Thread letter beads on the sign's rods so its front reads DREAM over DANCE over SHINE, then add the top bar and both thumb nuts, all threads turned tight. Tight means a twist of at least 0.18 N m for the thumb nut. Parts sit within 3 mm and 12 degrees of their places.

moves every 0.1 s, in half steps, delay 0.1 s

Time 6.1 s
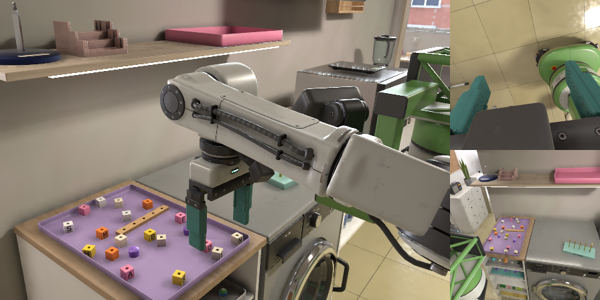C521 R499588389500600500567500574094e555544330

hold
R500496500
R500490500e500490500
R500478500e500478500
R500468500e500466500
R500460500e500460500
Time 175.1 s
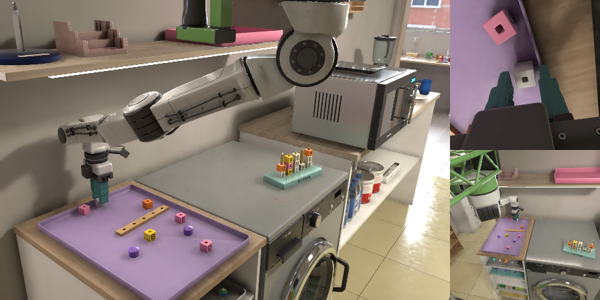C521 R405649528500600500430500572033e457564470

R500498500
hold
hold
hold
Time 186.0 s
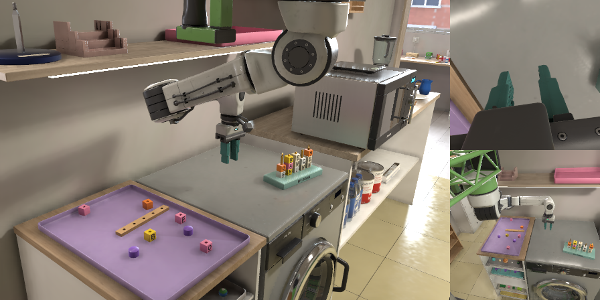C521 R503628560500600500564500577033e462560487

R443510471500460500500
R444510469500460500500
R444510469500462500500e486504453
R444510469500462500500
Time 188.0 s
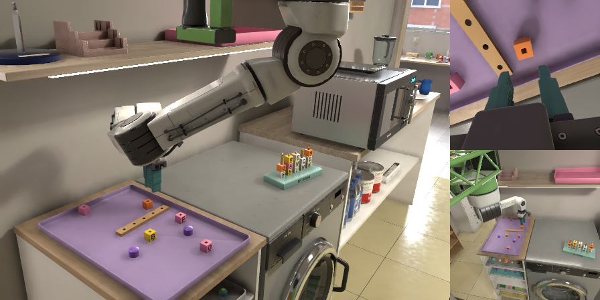C521 R444639528500600500434500575033e458569447

R486502492500490500500
hold
hold
hold
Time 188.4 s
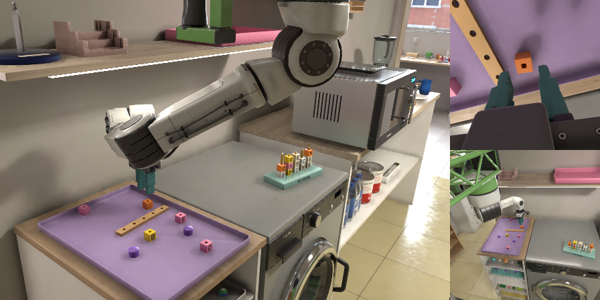C521 R442640527500600500430500571033e458570446

R503514501500502500500
R505530501500504500500
R507546500
R504550500
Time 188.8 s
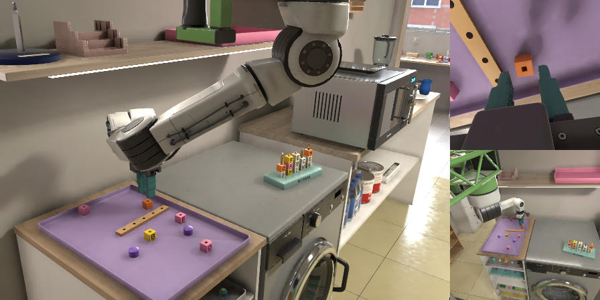C521 R442645527501600500431500572033e460572447

R502544499e509512507
R500532500
R499516498
R502506499
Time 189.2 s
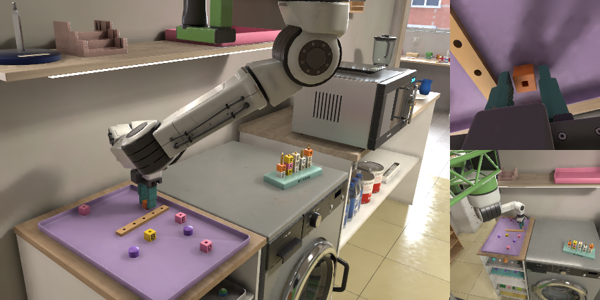C521 R443652527501600500431500572033e461574448

hold
R500500500501500502481
hold
hold
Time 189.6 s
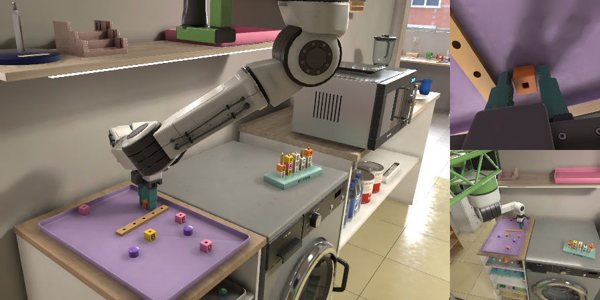C521 R443653527500600500431500572033e461575448

R500498500
hold
hold
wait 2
R500482500
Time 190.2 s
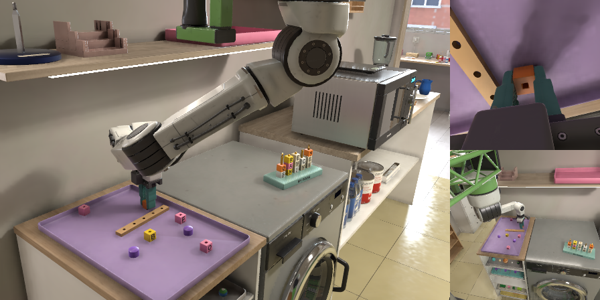C521 R443652527500600500431500572023e461575448

R500460500500502500500
R504438502500506500500
R510430505499514498500
R526442512499524498500e481470504
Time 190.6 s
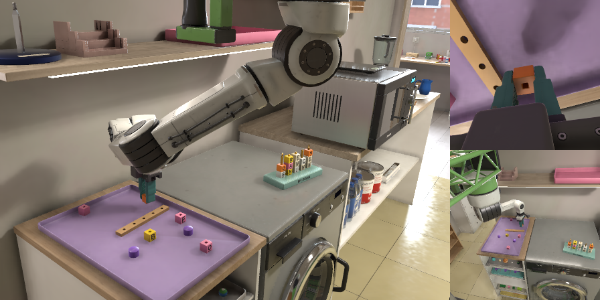C521 R443643527500600501433499574023e459571446

R539462518500534500500
R547478521500540500500
R548486522500540500500
R549490524500540500500
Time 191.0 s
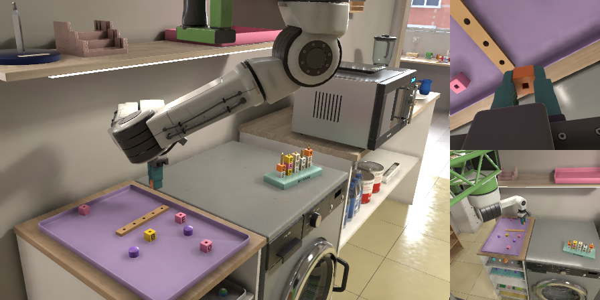C521 R451636531500600500454499589023e457567449

R550490526500540500500
R549490524499540498500e494486529
R552490525499540498500
R549490524500540500500
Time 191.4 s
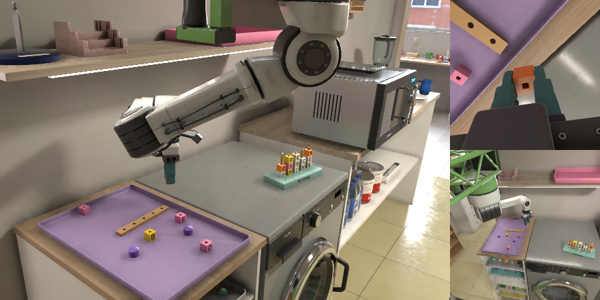C521 R461634536500600500482500598023e456565455

R551490523500540500500
R549490524500540500500
R550490526500540500500
R550488526500540500500e499486538
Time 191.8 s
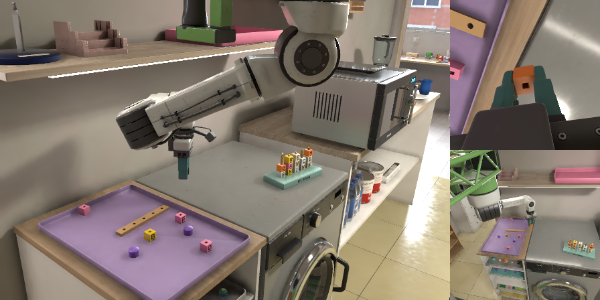C521 R472632541500600500511500599023e456564462

R549488524500540500500e499484538
R551490523500540500500e501488537
R551490523500540500500e504490537
R549490524500540500500e505490539
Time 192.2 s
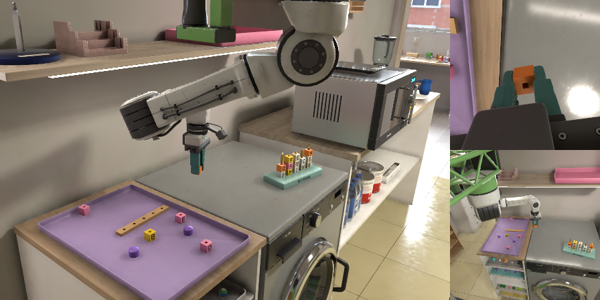C521 R483630546500600500540500592023e456561470

R549490524500538500500e506490541
R551490523500538500500e509490541
R549488524500540500500e510488543
R549490524500540500500
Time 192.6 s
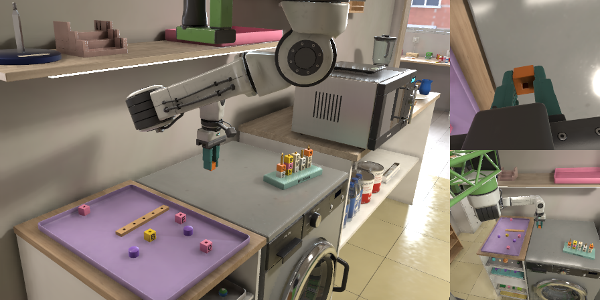C521 R493628551500600500564500577023e458559479

R550490526501540497500
R550488526501540497500
R549490524500540500500
R551490523501540502500
